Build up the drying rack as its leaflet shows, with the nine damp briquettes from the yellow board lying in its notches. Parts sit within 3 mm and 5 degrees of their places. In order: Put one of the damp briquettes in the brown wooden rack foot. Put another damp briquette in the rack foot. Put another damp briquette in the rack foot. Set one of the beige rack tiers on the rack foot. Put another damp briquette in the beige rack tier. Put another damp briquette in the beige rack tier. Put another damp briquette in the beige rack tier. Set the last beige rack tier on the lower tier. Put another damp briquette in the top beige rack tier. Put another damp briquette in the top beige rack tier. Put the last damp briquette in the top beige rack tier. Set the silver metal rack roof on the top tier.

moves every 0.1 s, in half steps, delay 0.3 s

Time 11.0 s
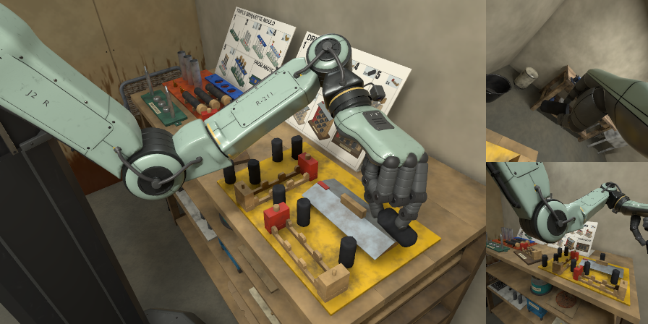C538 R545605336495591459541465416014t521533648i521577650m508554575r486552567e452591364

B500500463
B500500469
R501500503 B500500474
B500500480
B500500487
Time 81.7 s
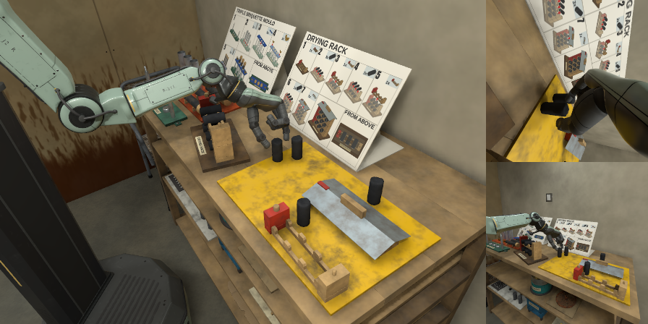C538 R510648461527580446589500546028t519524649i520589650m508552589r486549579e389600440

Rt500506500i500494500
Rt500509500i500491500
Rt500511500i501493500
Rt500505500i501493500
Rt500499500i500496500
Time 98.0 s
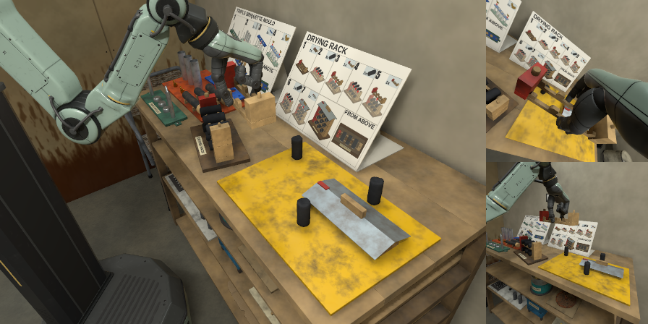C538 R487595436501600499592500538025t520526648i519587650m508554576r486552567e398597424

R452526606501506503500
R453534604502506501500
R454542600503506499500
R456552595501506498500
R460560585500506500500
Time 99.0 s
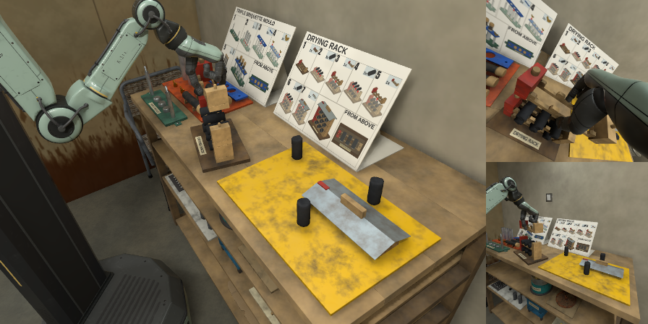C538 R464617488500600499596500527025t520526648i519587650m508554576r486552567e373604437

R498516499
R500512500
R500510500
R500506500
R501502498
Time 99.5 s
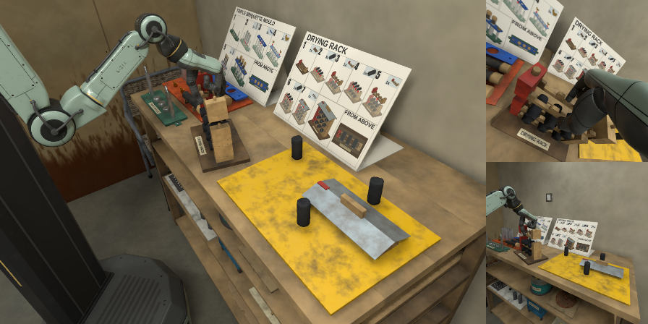C538 R463624489500600500597500526025t520526648i519587650m508554576r486552567e370605435

hold
R500500500
hold
hold
Rt501521495i503480495
hold
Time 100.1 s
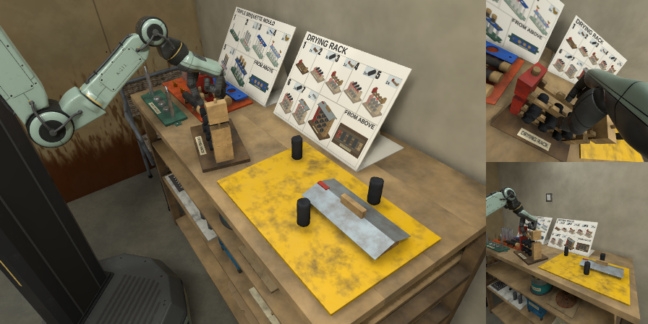C538 R463626489500600500597500526025t520526648i519587650m508554576r486552567e370605435

hold
R501498498
hold
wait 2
R500502500
R502506501499502502500
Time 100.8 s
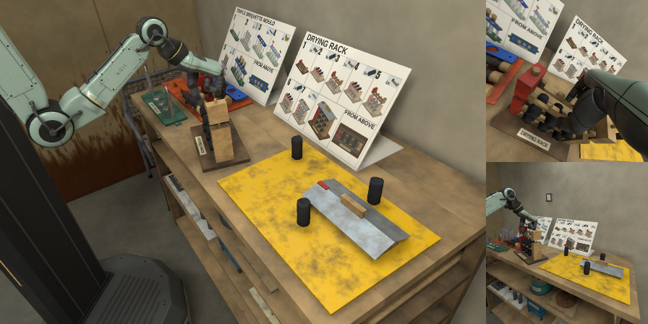C538 R463625489500600500597500526025t519526648i519587650m508554576r486552567e370605435

R500508500
R500506500499500502500
R500508500
R500506500
R500504500
R500502500
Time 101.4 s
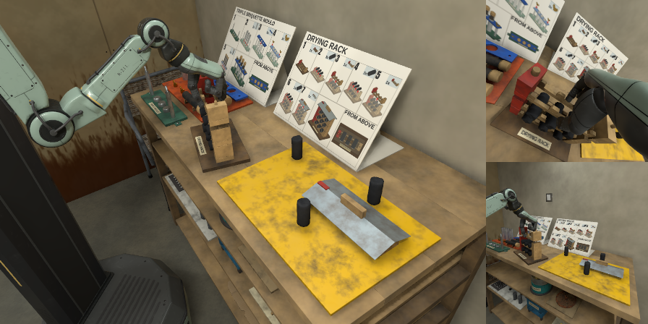C538 R463627489498600499597502525025t519526648i519587650m508554576r486552567e370605435

hold
hold
hold
R500506500
R500512500
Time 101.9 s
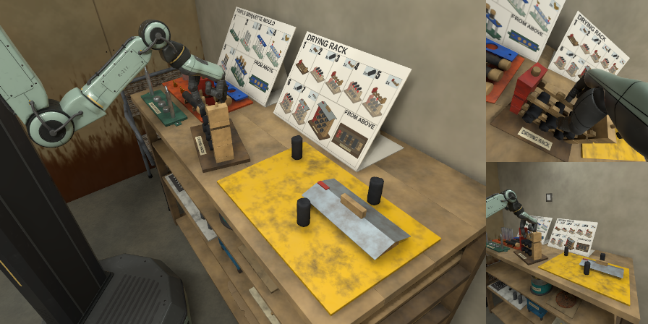C538 R463628489498600499597502526025t519526648i519587650m508554576r486552567e370605435

R498510499
R500506500t501517497i502484497
Rt501506499i501495499
Rt500499500i500501500
hold
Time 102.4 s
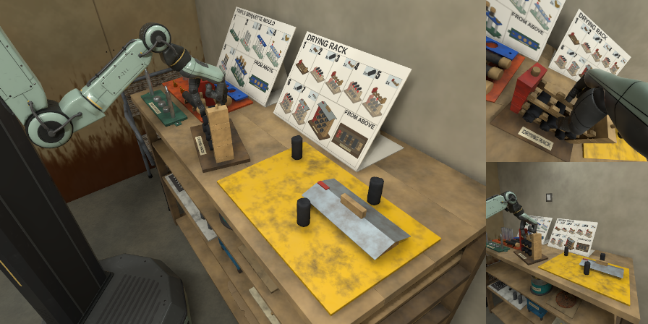C538 R463630489498600499597502526026t519526648i519587650m508554576r486552567e369605434

Rt500499500i500501500
hold
Rt500498500i500503500
Rt500493500i500507500m500499504r500498504
Ri500506500m500498508r500497507
Rt500496500i500503500m500498509r500497509
Rm500499508r500498507
Rm500500506r500499505
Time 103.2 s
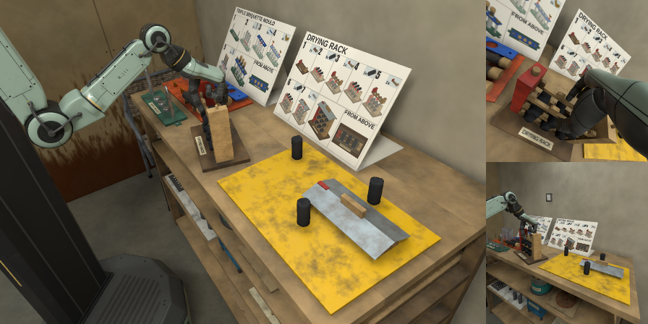C538 R463631489498600499597502525035t519520649i519593650m508553578r486551569e369605434

Rr500500503
Rm500501502r500500502
hold
R500496500t500502500i500499500m500500501r500500501
R504478500494500498500t500505500i500495500
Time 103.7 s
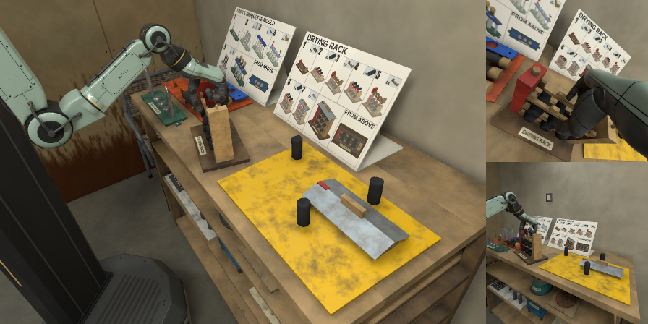C538 R463631489498600499597502525037t519517649i519595650m508552589r486548579e369605434

R517460496484502496500
R549454484469506493500t500499500i500499500
R581462472454508491500t501505500i501495500m500500499r500500499
R597482470448508489500t500500501i500499500m500501500r501500500
R600504467447508489500t500502500i500498500m499500500
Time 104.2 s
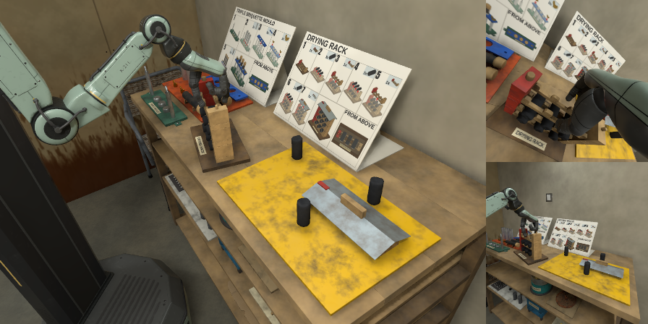C538 R468623486502599487597501523031t519521649i519591650m508552590r486548580e375604439

R594516467451506488500m500500501r500500501
R585520467457506488500
R580524470459506489500t500501500
R582530469467504492500
R590536463481500495500
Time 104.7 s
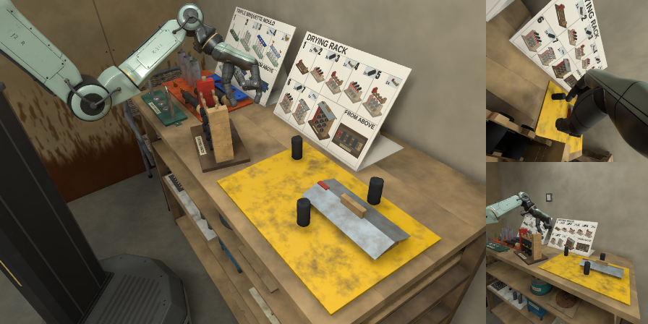C538 R494623475507583444599502515029t520523649i520589650m508552590r487548580e393596452

R592540460491500497500
R582540462
R567536469500498496500
R544528480
R523520489
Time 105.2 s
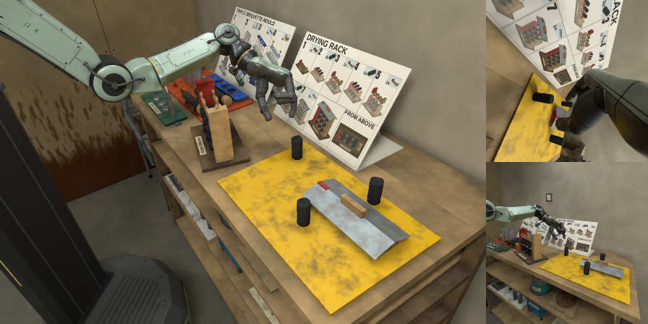C538 R518632465507571429599501511028t520523649i520589650m508552590r486548580e409587456

R510512495
hold
hold
R501520498
R501538498
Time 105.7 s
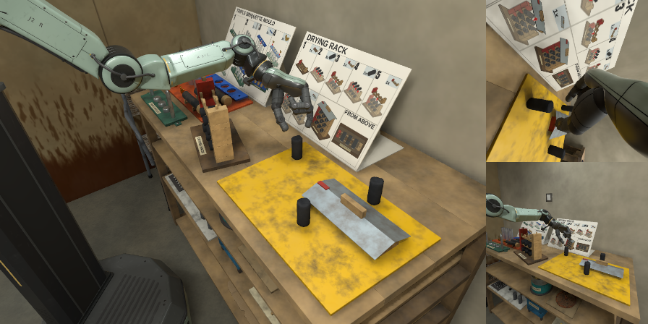C538 R525637462509570429599500512028t520523649i520589650m508552590r486548580e414584456

R499544497
R500540500
R500532500
R500520500
R497508501502498501500
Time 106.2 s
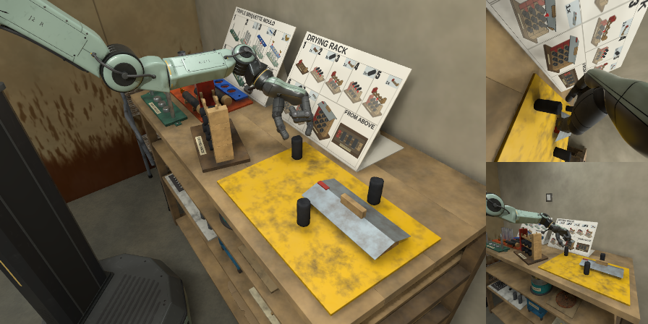C538 R525646462509570429599500512028t520523649i520589650m508552590r486548580e416582457

hold
R500500500
Rt500502500i500499500
Rt500505500i500496500
Rt500509500i501492500
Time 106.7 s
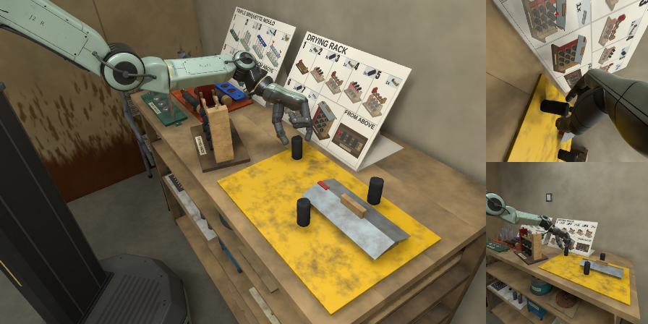C538 R525648462509571430599500513028t520523649i520589650m508552590r486548580e416582457

Rt500511500i501490500
Rt500509500i501489500
Rt500503499i500497499m500500499r500500499
Rt501508498i501493498m500500497r500500497
Rt501514495i502488496m500499496r500500496
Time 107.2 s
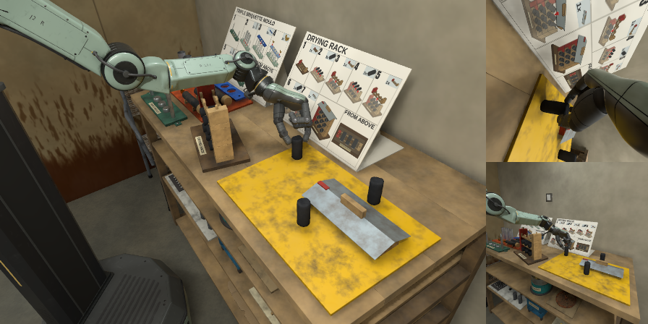C538 R525648462509571430599500513014t520533649i521580650m508552590r486548580e416582457

Rt501514496m500500496
Rt501514496i502486496m500500496r500500496
Rm500500496
Rm500500496r500500497
Rm500500496r500501497
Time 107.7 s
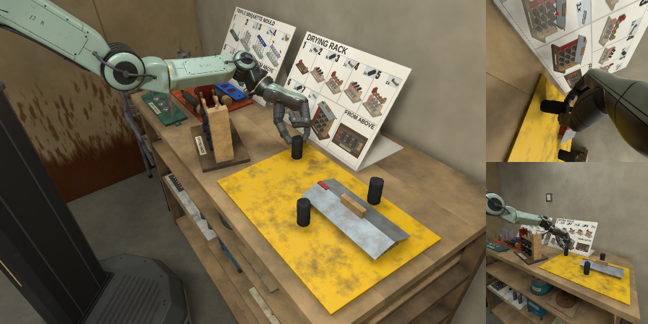C538 R525648462509571430599500513012t520535648i521580649m508552585r487548576e416582457

R500496500
R499480504501502498500i501487497m500500496r500501497
R493462512503504497500
R479446528515512488500m500501497r500501497
R464438544527520480500
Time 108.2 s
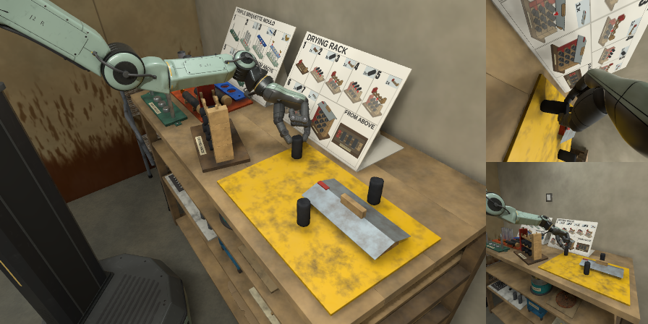C538 R525647462509571430599499512012t520534648i521579649m508552579r486549571e415582457

R451438552535526475500
R436444553540532472500m500501499r500502499
R425454551543534469500
R421462547546536468500
R416468541546536468500
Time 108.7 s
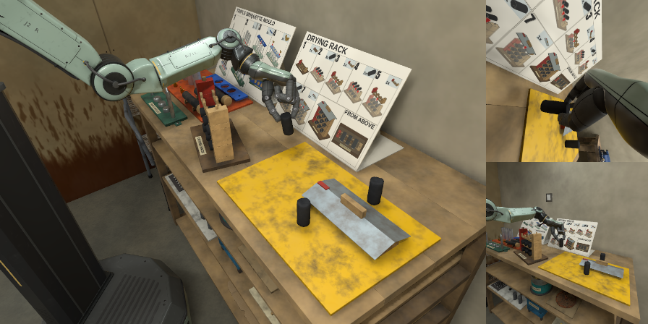C538 R514632475513586450597480490013t520535648i520580650m508553576r486551568e404590456

R414472536547538466500
R411478533547538466500
R410480530546536468500
R409484528546536468500
R405488525546536468500
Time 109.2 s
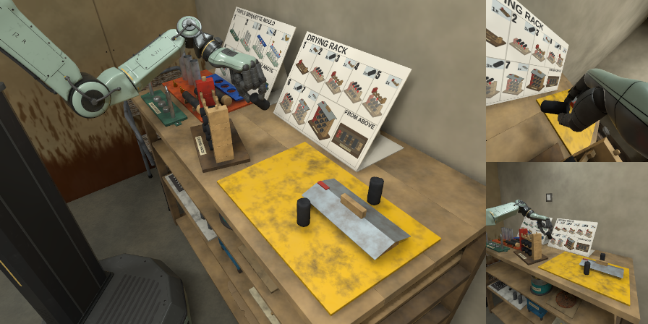C538 R491623488532593485576465446013t520535648i520580650m508554575r486552567e385599452

R404490524545534470500
R400492522543534471500
R401494521540532472500
R412496518534526477500
R429500514525518484500
